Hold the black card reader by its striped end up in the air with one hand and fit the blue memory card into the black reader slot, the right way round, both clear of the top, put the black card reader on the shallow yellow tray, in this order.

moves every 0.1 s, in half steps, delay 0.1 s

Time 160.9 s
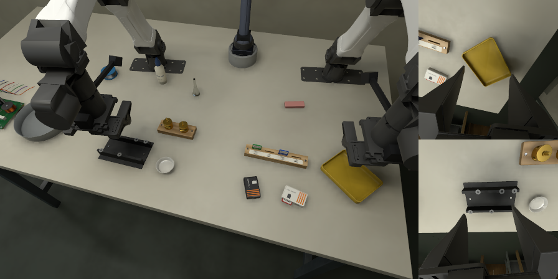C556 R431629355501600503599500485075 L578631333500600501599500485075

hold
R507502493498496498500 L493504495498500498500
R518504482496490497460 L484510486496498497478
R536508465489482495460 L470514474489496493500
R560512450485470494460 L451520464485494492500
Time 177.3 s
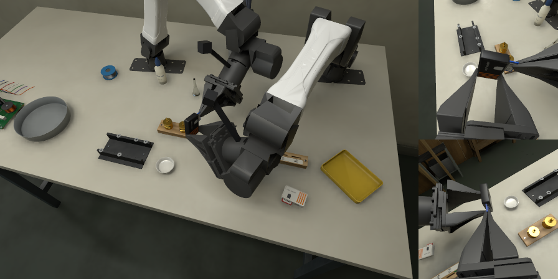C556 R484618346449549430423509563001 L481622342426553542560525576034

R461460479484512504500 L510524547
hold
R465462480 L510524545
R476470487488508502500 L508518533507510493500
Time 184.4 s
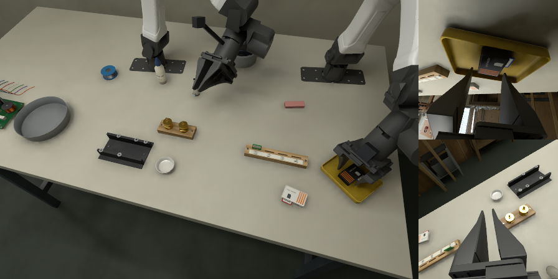C556 R482616365451550428421510561014 L576648322456585470552497415049

L515414508
L515428508
L511450509
hold
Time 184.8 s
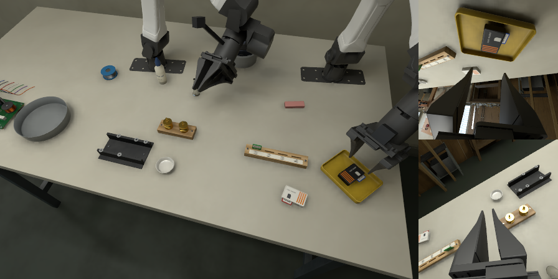C556 R482616365451550428421510561014 L578636324456584469552497415049

hold
hold
hold
hold
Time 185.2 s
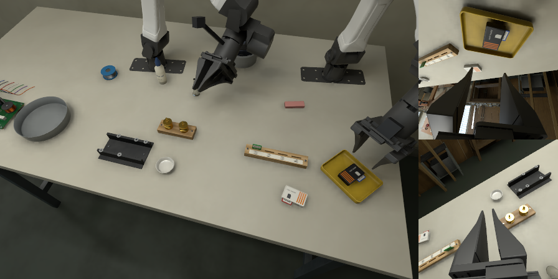C556 R482616365451550428421510561014 L579634325456584470552497415049

hold
hold
hold
hold
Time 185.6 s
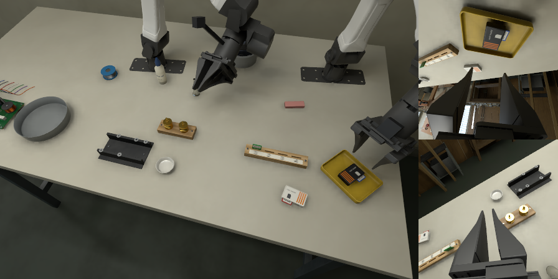C556 R482616365451550428421510561014 L579634325456584470552497415049

hold
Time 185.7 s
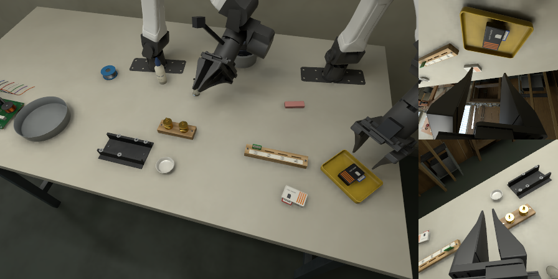C556 R482616365451550428421510561014 L579634325456584470552497415049

hold
hold
hold
hold
hold
hold
hold
hold
hold
hold
hold
hold
hold
hold
hold
hold
hold
hold
hold
hold
hold
hold
hold
hold
hold
hold
hold
hold
hold
hold
hold
hold
hold
hold
hold
hold
hold
hold
hold
hold
hold
hold
hold
hold
hold
hold
R498500502
hold
hold
hold
hold
hold
hold
hold
hold
hold
hold
hold
hold
hold
hold
hold
hold
hold
hold
hold
hold
hold
hold
hold
hold
hold
hold
hold
hold
L500492498
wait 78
done
